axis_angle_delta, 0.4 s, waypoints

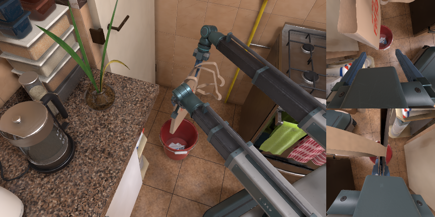R 852 -12 813, -22 34 -92, 85 52 -1, 2. L 682 165 813, 29 -27 -92, -76 -65 -5, 80. Camera 143 570 1717, 52 -28 -81, -46 -89 2

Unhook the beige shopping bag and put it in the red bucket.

right position: 0.0 0.0 0.0; rotation: 0.96 0.22 -0.16 0.1; gripper: 0.0
left position: 4.3 2.4 -1.3; rotation: 0.44 0.57 -0.69 12.5
